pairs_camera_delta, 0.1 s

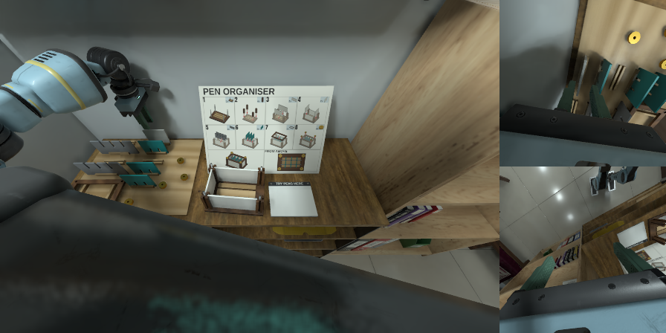R 366 64 180, 0 60 80, -97 -21 15, 110. L -380 -162 637, 0 56 83, 1 83 -56, 28. Base. Head 15 53. Camera 542, 0 -60 -80

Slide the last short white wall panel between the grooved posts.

R: position x=+0 y=+0 z=+0 | L: position x=+0 y=+2 z=+2 rotation rx=+0.0 ry=+0.0 rz=+0.1 | base forward=+0 left=+0 turn_left=+0.0
